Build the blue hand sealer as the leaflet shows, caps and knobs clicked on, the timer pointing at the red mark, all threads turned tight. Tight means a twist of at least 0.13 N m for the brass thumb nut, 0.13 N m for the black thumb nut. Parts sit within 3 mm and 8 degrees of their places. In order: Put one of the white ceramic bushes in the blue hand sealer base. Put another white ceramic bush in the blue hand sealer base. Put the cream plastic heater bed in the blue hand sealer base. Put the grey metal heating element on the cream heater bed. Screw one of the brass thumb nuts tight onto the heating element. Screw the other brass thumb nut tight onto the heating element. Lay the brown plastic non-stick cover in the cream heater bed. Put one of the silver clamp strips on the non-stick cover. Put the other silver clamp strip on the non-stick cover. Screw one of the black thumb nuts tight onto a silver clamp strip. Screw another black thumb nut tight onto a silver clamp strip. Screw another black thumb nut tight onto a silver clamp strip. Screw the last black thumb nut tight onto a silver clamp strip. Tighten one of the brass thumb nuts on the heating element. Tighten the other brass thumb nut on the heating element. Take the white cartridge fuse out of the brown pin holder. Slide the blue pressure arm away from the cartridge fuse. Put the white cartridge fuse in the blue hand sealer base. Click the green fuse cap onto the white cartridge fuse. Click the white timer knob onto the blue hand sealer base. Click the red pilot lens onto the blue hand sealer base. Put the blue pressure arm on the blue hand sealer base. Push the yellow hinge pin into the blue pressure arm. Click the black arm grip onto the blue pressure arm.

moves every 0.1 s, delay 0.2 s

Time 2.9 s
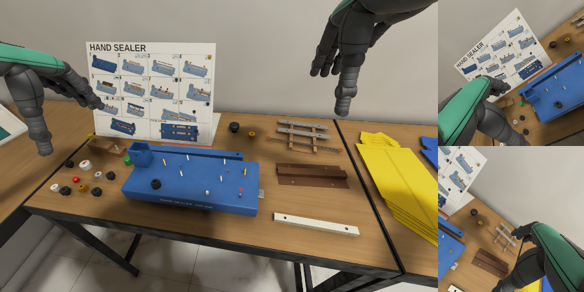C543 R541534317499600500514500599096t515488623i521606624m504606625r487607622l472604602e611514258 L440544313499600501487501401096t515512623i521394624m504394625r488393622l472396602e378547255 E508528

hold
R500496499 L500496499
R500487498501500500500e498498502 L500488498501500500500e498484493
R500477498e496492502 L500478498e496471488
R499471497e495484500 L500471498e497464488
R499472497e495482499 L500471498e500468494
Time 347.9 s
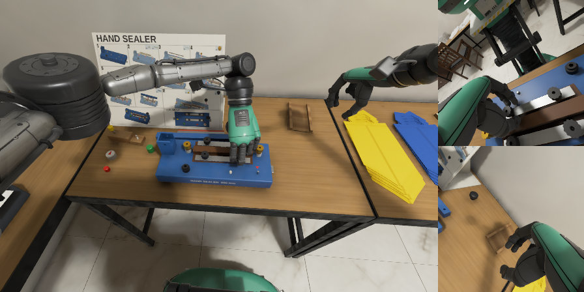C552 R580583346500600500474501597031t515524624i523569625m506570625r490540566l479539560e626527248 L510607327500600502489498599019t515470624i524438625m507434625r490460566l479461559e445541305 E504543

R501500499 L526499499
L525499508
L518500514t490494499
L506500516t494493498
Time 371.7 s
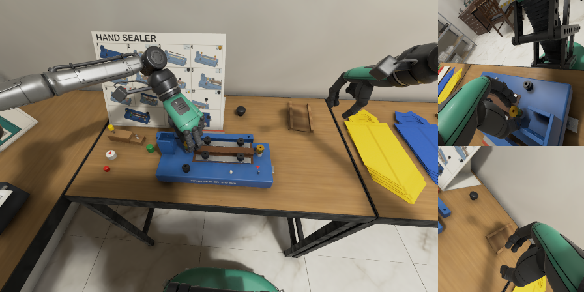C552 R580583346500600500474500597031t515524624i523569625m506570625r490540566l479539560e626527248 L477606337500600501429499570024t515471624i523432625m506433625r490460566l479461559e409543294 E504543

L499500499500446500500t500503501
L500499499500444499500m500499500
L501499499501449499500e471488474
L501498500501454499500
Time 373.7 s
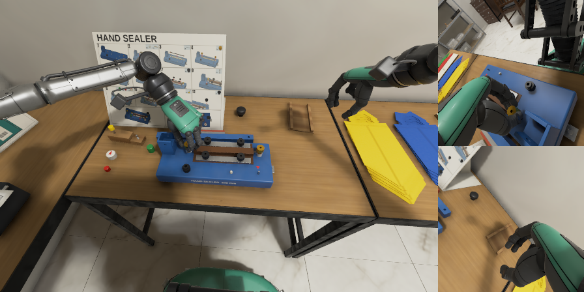C552 R580583346501600500474500597031t515524624i523569625m506570625r490540566l479539560e626527248 L476607336500600501432499573010t523465623i523442624m506439624r490460559l479461554e410545294 E504543

L504498503501538501500t487486495i500504499m500509496
L504498502501519501500t493486495m500507497r499499499l500499499
L504498502t493486495i499505499m500509496l500499499
L504498502501501500500
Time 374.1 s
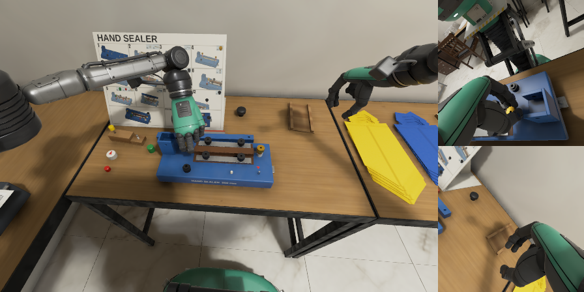C552 R580583346501600500474500597031t515524624i523569625m506570625r490540566l479539560e626527248 L476607336500600501477499597003t526460622i523444623m506440625r490459557l478459552e421544300 E504543

Lt492487495i499506498r500498499l500499499
Lt494488495r500499499
Lt493491497i500504499m499508497r500499500l500500501
Lt491502500i500497500m499501499r500501504l500500503
Lt490513502i500491501m500495500r500502508l500501505
Lt489515503i500490502m500493501r500501505l501502504
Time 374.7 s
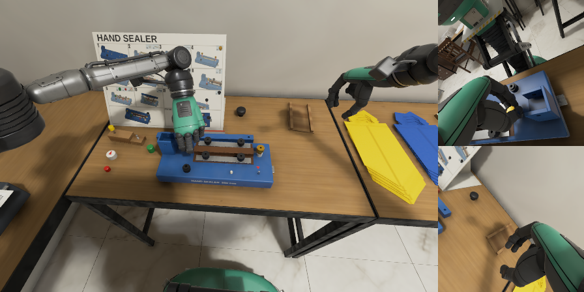C552 R580583346500600500474500597031t515524624i523569625m506570625r490540566l479539560e626527248 L476607336500600501478499598002t527458622i523443624m506440625r490458556l478458551e422544300 E504543

Lt487516503i501492502m500493501l501501503
Lt488509501m500497501r500500502l500500502
Lt496503500i500499500m500499500l500500502
Lt500499500r500500502
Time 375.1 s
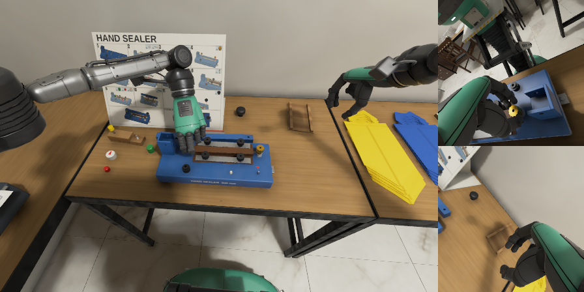C552 R580584346500600500474500597031t515524624i523569625m506570625r490540566l479539560e626527248 L477607336500600501478499598027t516475625i524433626m506432625r490459563l478460556e422544300 E504543

Lt503497500r500500502
Ll500500501
hold
hold
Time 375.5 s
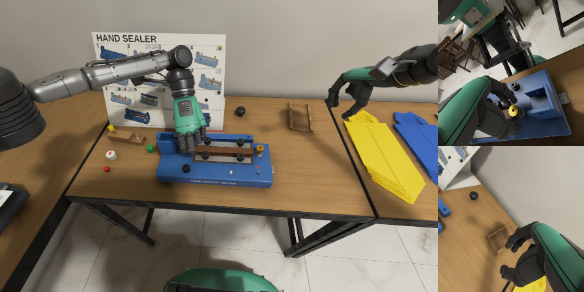C552 R580584346500600500474500597031t515524624i523569625m506570625r490540566l479539560e626527248 L477607337500600502478498597027t515474625i524432626m506432625r490460566l478460558e422544300 E504543

L500499500500481500500l501501501
L500500500500462500500e471501488
L498500500500453500500
L499499499500452499500
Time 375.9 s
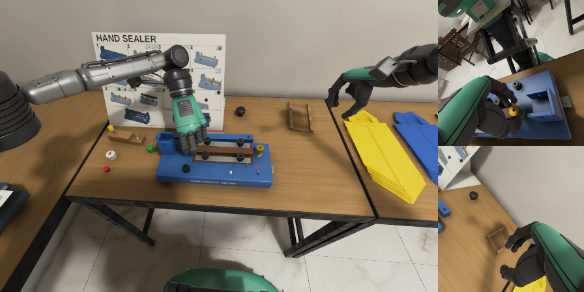C552 R580584346500600500474500597031t515524624i523569625m506570625r490540566l479539560e625527248 L477607337499600502454498589027t515474625i524432626m506432625r490460566l479461559e416544298 E504543

L500499499500452499500e461498476
L500500499500452499500t500496500i500504500m500503500
L500499499500452499500t500494500i500506500m500505500
L500499499500458498500t500494500i500506500m500505500e473493477
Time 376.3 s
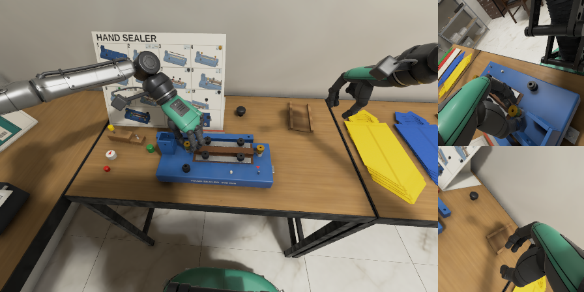C552 R580583346500600500474500597031t515524624i523569625m506570625r490540566l479539560e626527248 L477606337499600502409498540025t515473625i524433626m506433625r490460566l479461560e401543289 E504543

L500499499500490499500t500499500i500505500m500505500
L500500500500525500500t501496498i500502499m500501499
L501501500500544500500t501489497i499505498m500503498r500500499l500500499
L501500500500547500500t501481494i499508497m500506497r500500497l500500497e534504526
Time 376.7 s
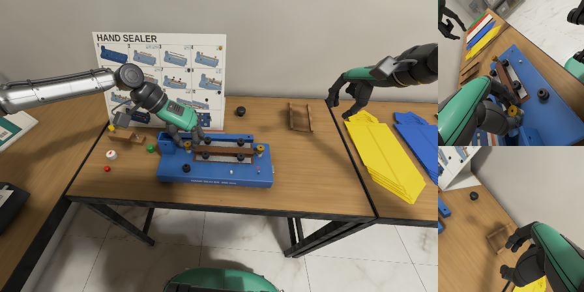C552 R580583346500600500474500597031t515524624i523569625m506570625r490540566l479539560e626527248 L477606337499600502403499524017t515470625i524439626m506438625r490460566l479461560e398543286 E504543

L501499500500548500500t500477493i498510497m500508497l501500497
L501499500500548500500t499479492r500500497
L501499500500548501500t497479492i498511496r500500497l501499498e540498521
L501499499500545501500t494480493l500500498
